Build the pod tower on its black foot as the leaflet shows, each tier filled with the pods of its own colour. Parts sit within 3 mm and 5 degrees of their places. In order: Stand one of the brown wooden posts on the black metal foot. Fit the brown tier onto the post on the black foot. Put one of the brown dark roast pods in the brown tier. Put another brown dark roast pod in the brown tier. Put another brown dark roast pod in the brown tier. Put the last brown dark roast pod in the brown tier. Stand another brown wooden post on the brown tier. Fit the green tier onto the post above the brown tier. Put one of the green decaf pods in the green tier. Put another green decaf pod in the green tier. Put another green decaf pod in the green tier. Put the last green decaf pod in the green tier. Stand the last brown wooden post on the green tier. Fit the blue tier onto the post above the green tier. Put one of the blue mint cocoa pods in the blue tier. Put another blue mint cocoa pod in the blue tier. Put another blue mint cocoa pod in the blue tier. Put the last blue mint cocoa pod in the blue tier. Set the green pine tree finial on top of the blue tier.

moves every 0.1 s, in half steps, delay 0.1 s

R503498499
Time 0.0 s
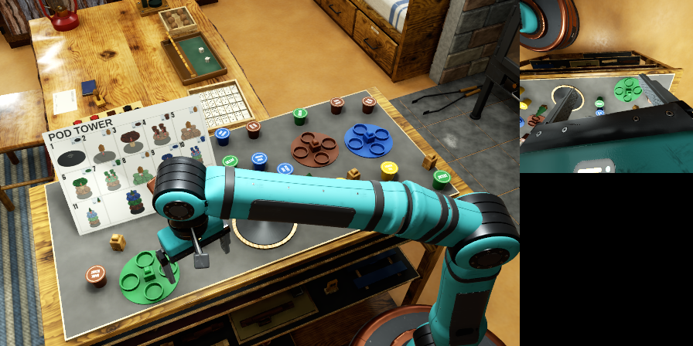C548 R463702369500600500416500445110

R503498499 E504510
E513534
E527568
E540601
E549623
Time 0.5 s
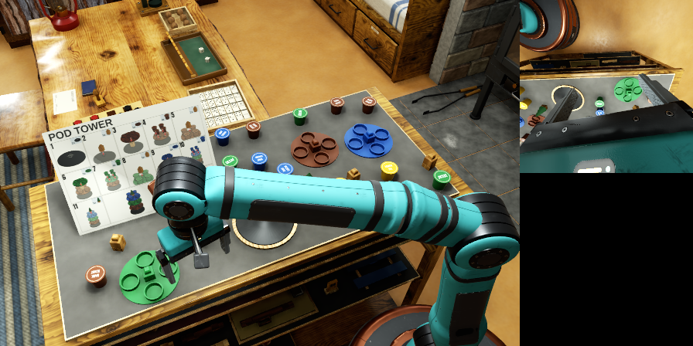C548 R463702369500600500416500445110

E552631
E548621
E538596
E524560
hold
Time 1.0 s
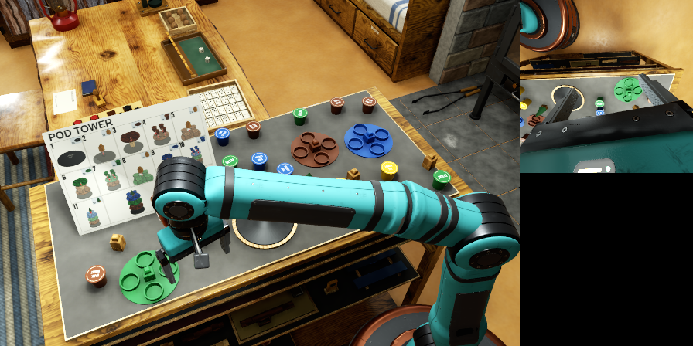C548 R463702369500600500416500445110

hold
hold
hold
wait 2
R491506511500496500500
R473516523500490500500
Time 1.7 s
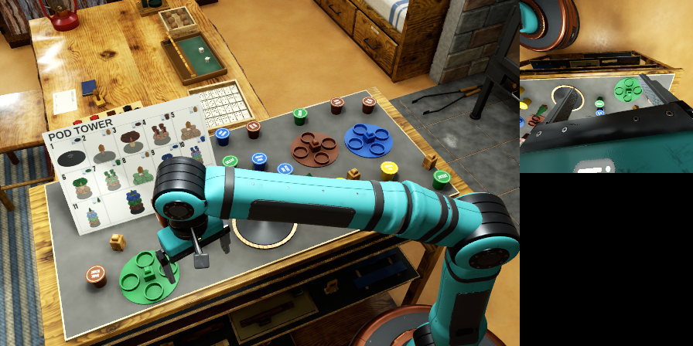C548 R463702369500600500416500445110

R443536546500478500500
R418554567500470500500
R400566583500462500500
R390574591500460500460
R386576594501458501460
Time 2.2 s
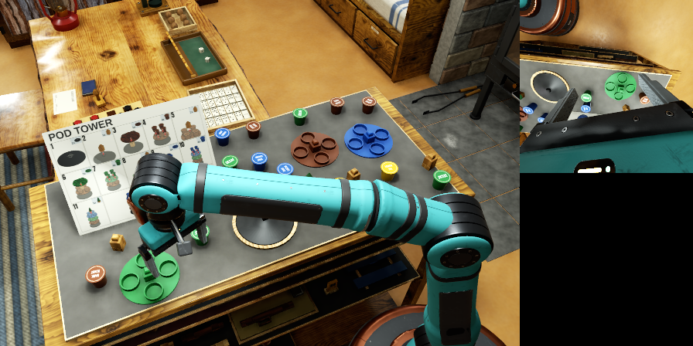C548 R449711381500600500428500431110

R385576597501458501460
R383576597501456502464
R382576596501456502500
R384576596500456500500
R384576594501458502500
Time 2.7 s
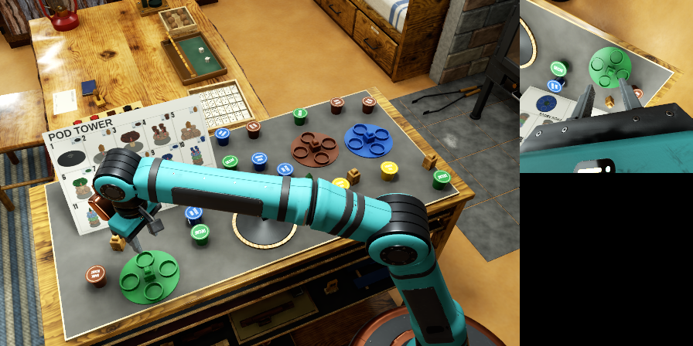C548 R424727400500600500452500412044

R385578595498458501500
R386580593501458502500
R398582587501462502500
R413580572501468502500
R442568551500478502500
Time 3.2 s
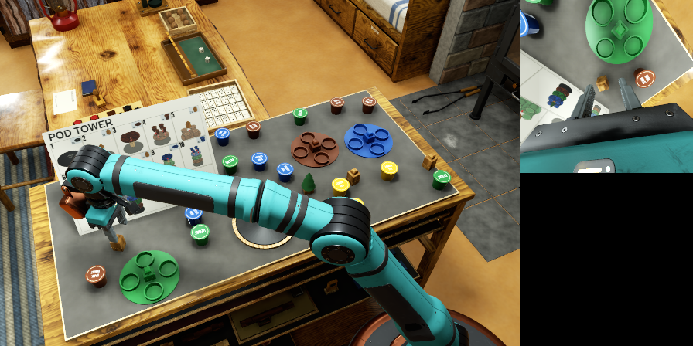C548 R401744419500600500479500402044

R467552529500486500500
R486530512
hold
hold
hold
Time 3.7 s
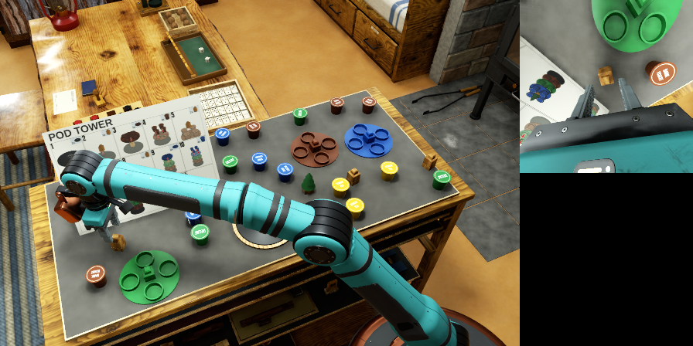C548 R395753424500600500487500401044

hold
hold
hold
R506494499
hold
hold
R504494497
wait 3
R502518500
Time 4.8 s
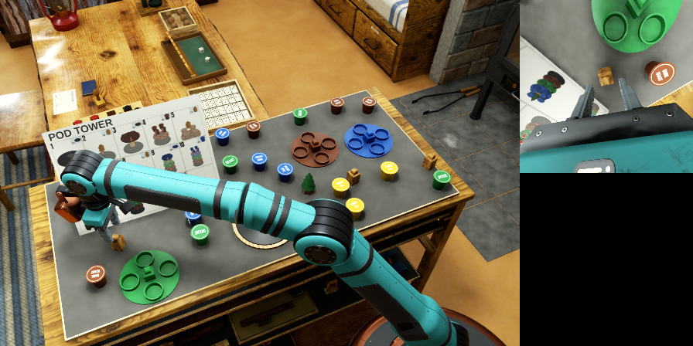C548 R395753424500600500487500401044

R502540500500498502500
R502554500
R502554500
R504542500
R504528500
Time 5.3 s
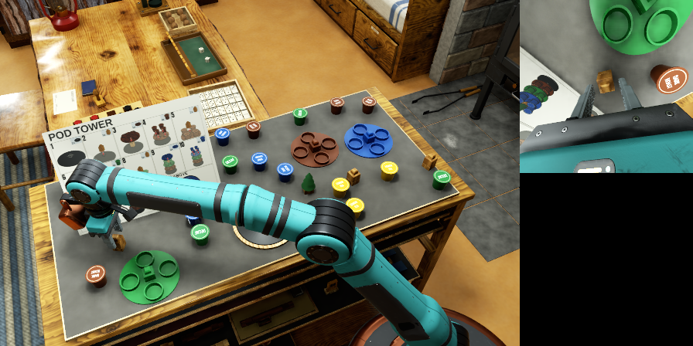C548 R395761424500600500488500401044

R504514500
hold
hold
hold
R502496500500500500475
hold
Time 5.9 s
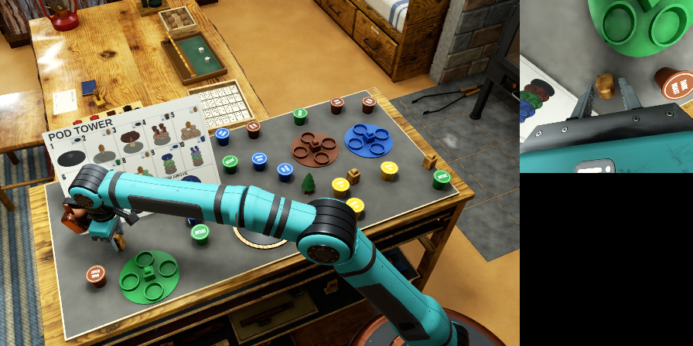C548 R395764424500600500488500401044

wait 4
R502496500500500500490
hold
hold
R504480500
R508460499
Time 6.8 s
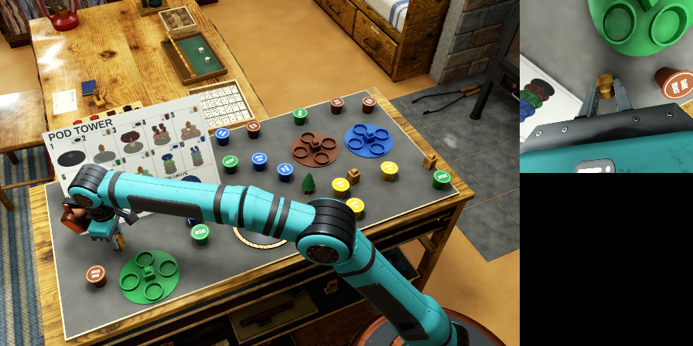C548 R395764424500600500488500401027

R531434504500496500500
R562418511500492500500
R603416520500486500500
R633426526500480500500
R653446529500478500500
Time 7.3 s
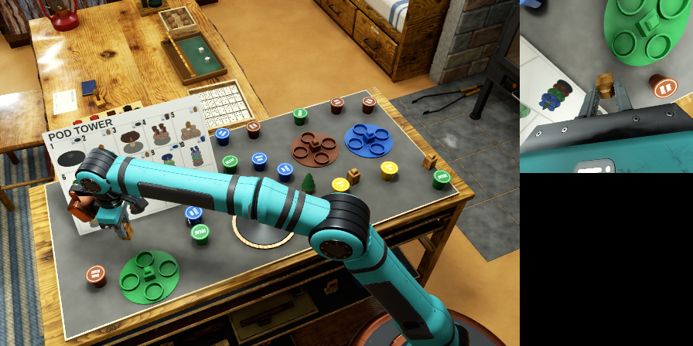C548 R405751426500600500493500400027

R662462531500476500500
R667472532500476500500
R670476532500474500500
R671478532500474500500
R670480530500474500500
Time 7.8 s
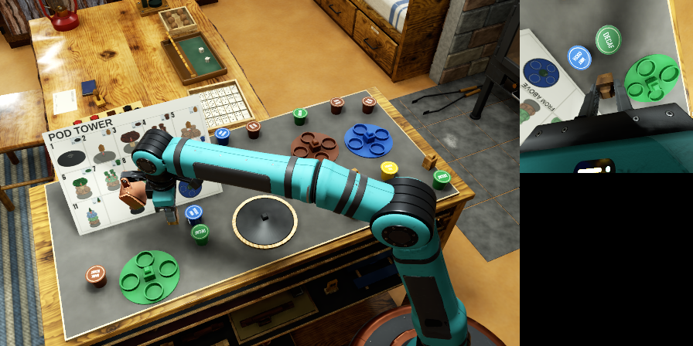C548 R438745433499600500510500400027

R670482530500476500500
R669482531500476498500
R669482533500476498500
R667486532500476498500
R656496529500476500500
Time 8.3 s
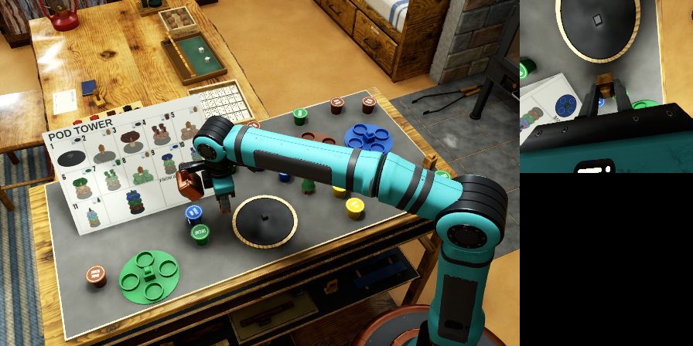C548 R472742439499600500527500404027

R637506525500480500500
R599518519501486498500
R562524512501492498500
R530520505
hold
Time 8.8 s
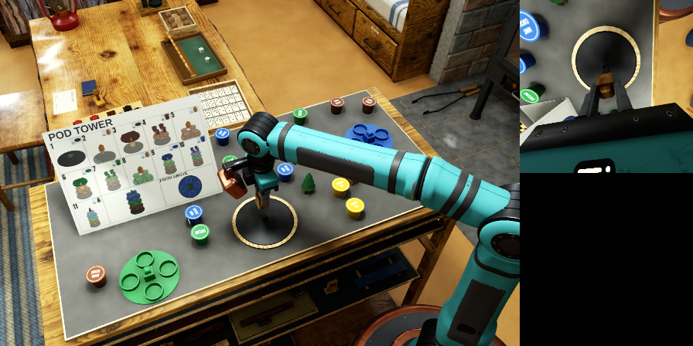C548 R494744444500600500538500407027

hold
hold
hold
R503514499
R503530499
R503542499
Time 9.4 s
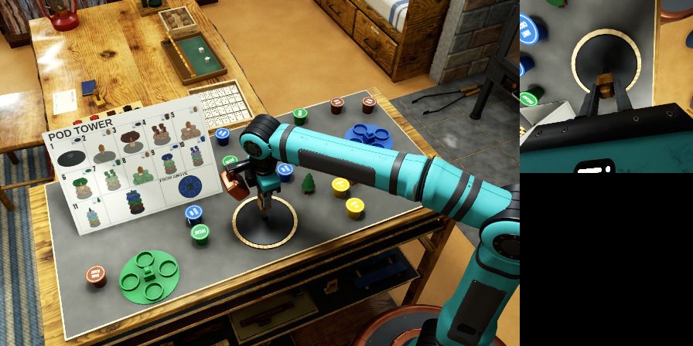C548 R495746444500600500538500408027

R503544499
R503536499
R503528499
R503522499
R503518499
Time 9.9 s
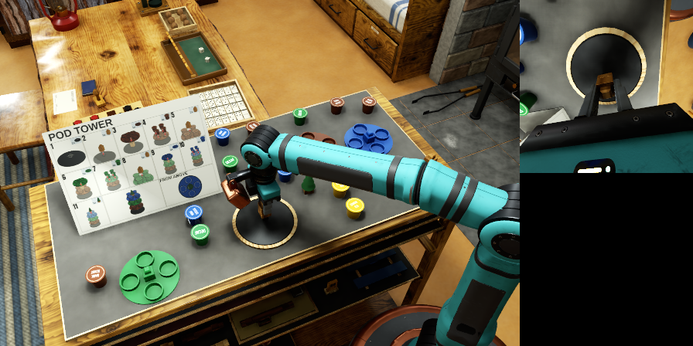C548 R495755444500600500538500408027

R503516499
R503516499
R502514501
R502512501
hold
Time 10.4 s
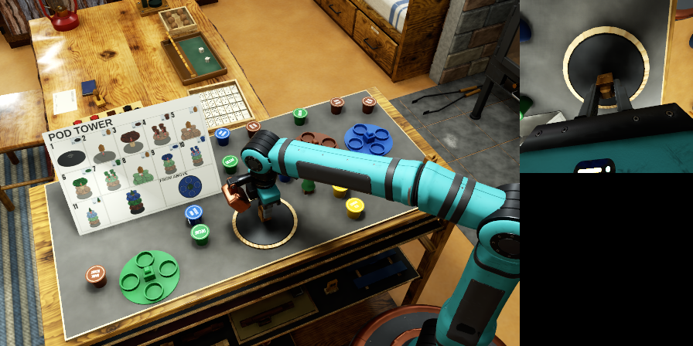C548 R495758444500600500538500408027

R503502499
hold
hold
R503498499500500500515
hold
hold
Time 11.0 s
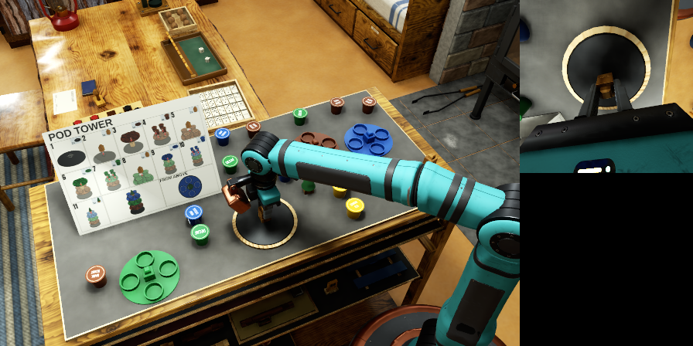C548 R495759444500600500538500408035

hold
R503488499
R502472501
R506452507
R512436518
R527436544
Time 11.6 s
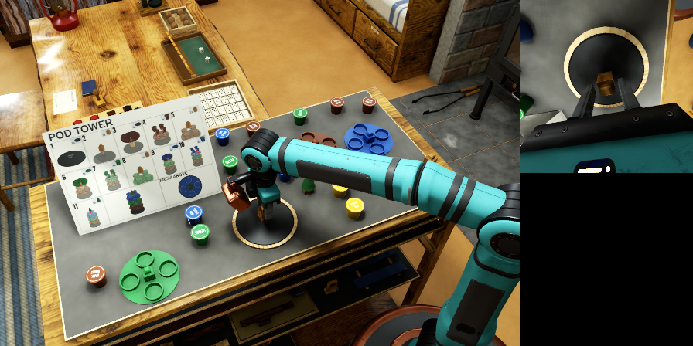C548 R495756444500600500538500408042

R548448578
R566468612
R579484633
R584496643
R587502646
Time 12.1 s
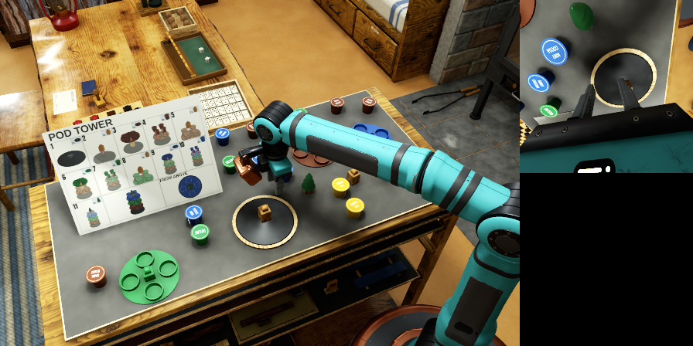C548 R504747460500600499538500408042

R587504646
R587506646
R587508646
R587510646503502499500
R581516638
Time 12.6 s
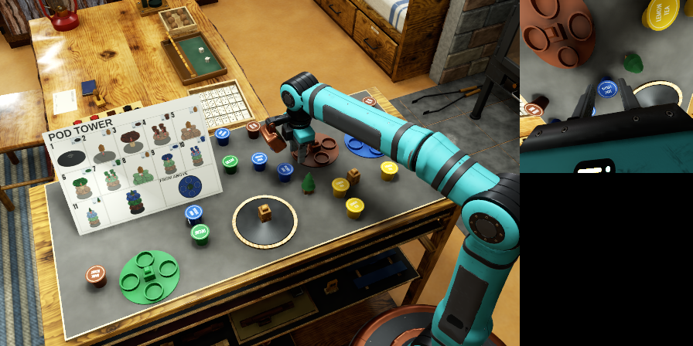C548 R520748490500600499538499408042

R574524624
R558532597
R539534563
R521528534
hold
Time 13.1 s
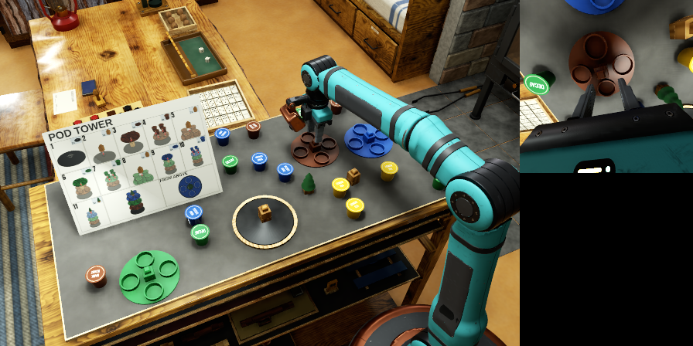C548 R534753513500600500537500407042

hold
hold
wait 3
R499500497
hold
hold
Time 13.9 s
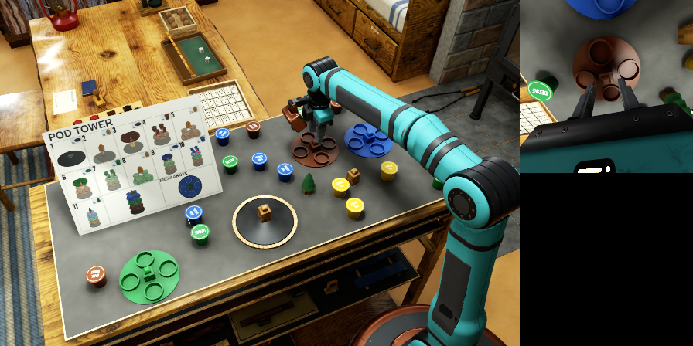C548 R535756515500600500537500407042

hold
hold
R501518498
R501538498
R501552498
R501552498
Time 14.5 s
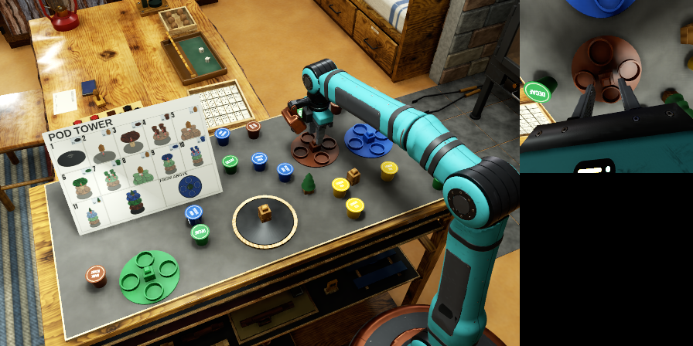C548 R535759515500600500537500407042

R501540498
R501528498
R501514498
hold
hold
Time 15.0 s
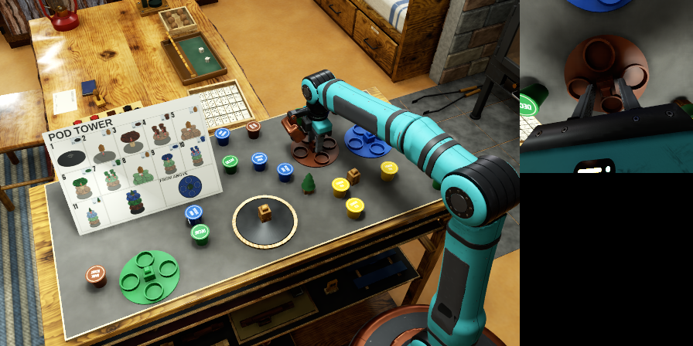C548 R535766515500600500537500407042

R501498498499500502479
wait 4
R501498498500500500492
hold
hold
R501482498
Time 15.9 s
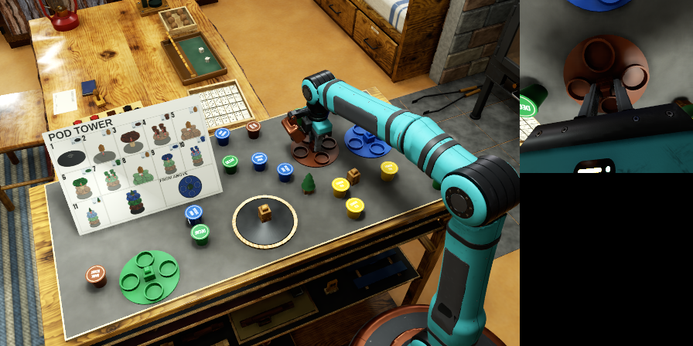C548 R535767515500600500537500407027

R498462495
R485430479
R467406459
R446394431
R431394410
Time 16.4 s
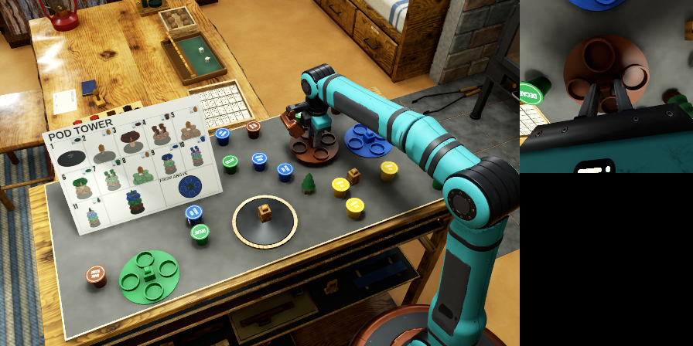C548 R533758512500600500537500407027

R424410389500498500500
R421428375
R422450362
R423466356
R426480350
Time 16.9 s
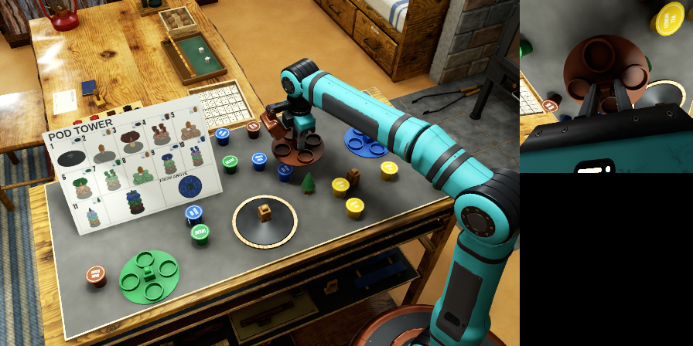C548 R518741491500600500538500408027

R428488349
R429494347
R430498350
R436508361
R444516379
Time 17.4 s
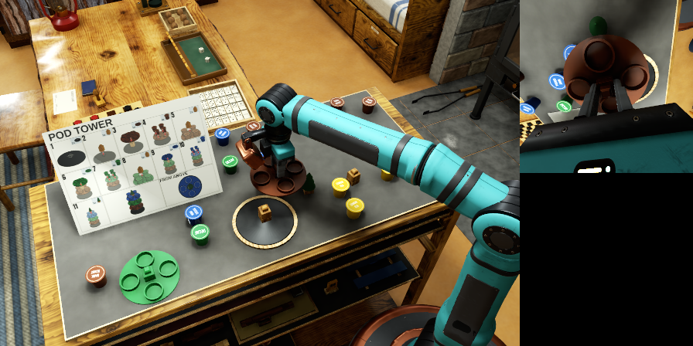C548 R503739461500600500538500408027

R462524415
R477528447
R491522475
hold
hold
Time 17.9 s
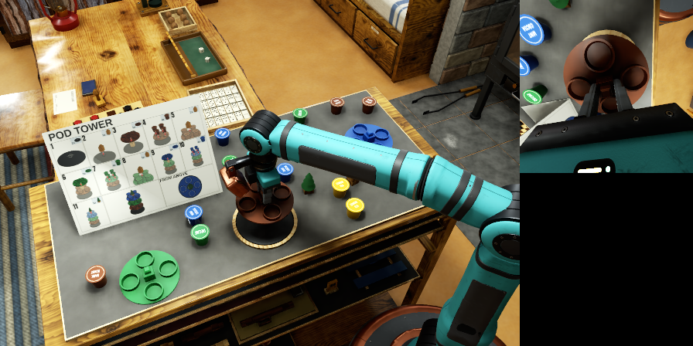C548 R494743444500600500538500408027

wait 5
R504496502
hold
hold
hold
hold
R503506499
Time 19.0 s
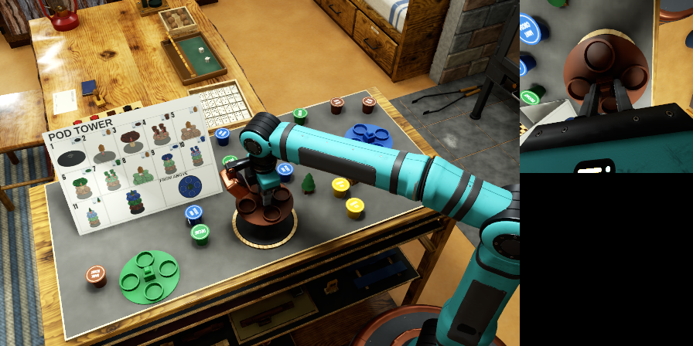C548 R495744444500600500538500408027

R501514498
R501518498
R501518498
R503516499
R503514499
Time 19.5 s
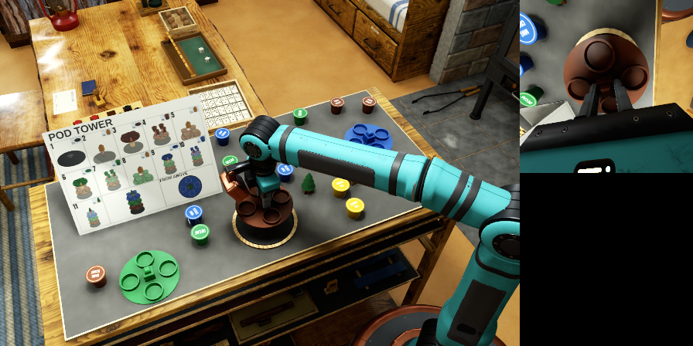C548 R494747444500600500538500408027

R502514501
R502516501
R503514499
R503512499
hold
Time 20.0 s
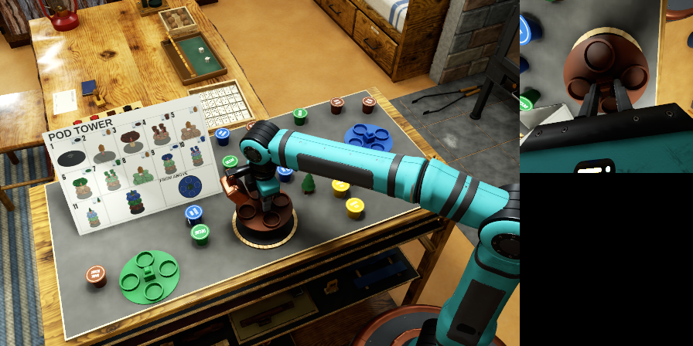C548 R494751444500600500538500408027

hold
hold
R503500499500500500515
hold
hold
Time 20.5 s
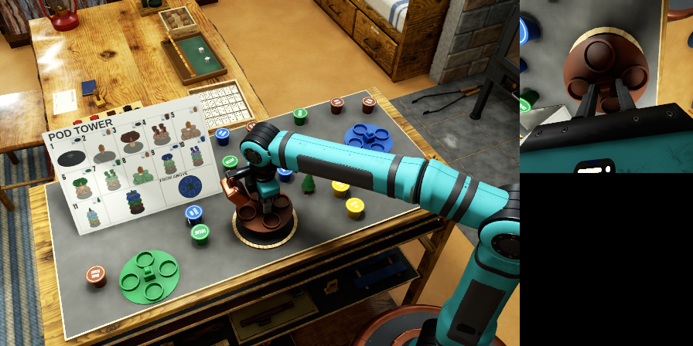C548 R494752444500600500538500408042

hold
R503494499
R502478501
R501456503
R500434520
R498422542500502500500
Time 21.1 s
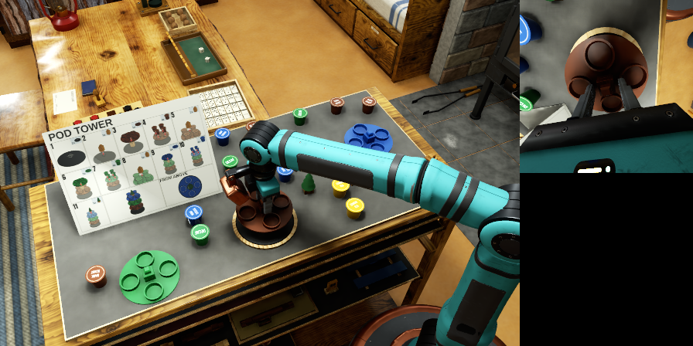C548 R494750444500600500538500408042

R493436586500506500500
R489458625500510500525
R487486656500512500500
R485506672500512500500
R485516675502512501500
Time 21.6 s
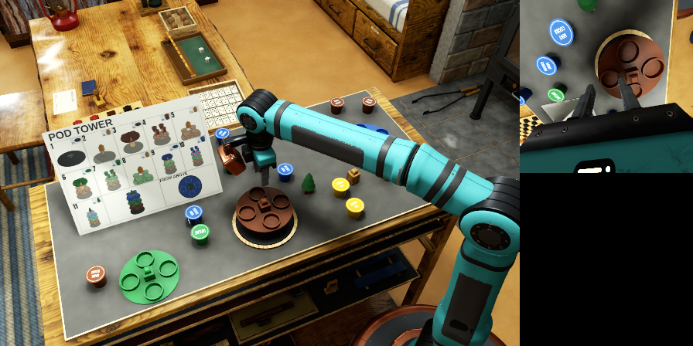C548 R492739462500600499534500406042

R485520677502512501500
R486522677502512501500
R487524678503512499500
R486526677502514499500
R486528674502512499500
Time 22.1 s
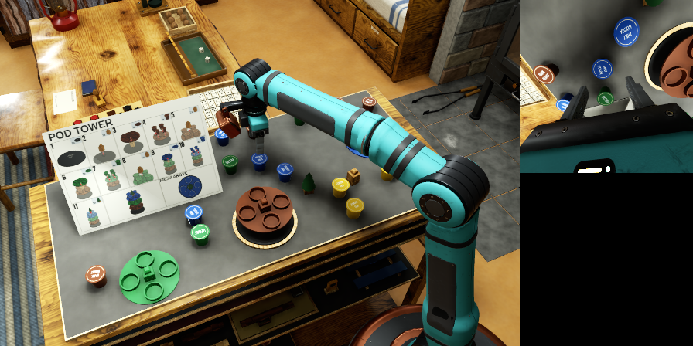C548 R489743497499600499526500403067

R487534660502512500500
R488540641502510500500
R493542601
R496538560502504500500
R499526526
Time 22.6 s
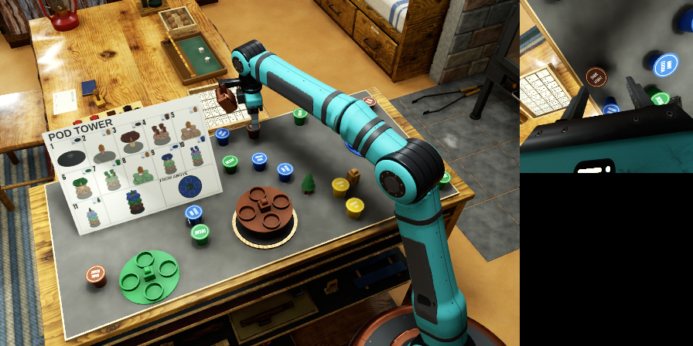C548 R486750528500600500518500402067

hold
R502504502
hold
hold
hold
